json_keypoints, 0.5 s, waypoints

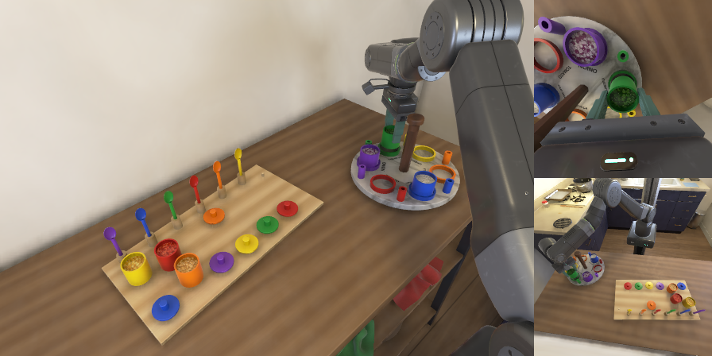R 641 -395 80, 0 0 -100, 90 -44 0, 51. Base. Camera 99 313 631, 68 -36 -64, -52 -85 -7
{"arm": {"points": [640.9, -395.4, 199.9, 608.6, -379.8, 80.0, 672.9, -411.0, 79.9]}, "base": [0.0, 0.0, 0.000]}

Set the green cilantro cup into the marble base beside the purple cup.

{"arm": {"points": [641.4, -393.2, 199.5, 609.9, -378.2, 79.6, 672.6, -408.6, 79.5]}, "base": [-0.1, 0.0, 0.000]}
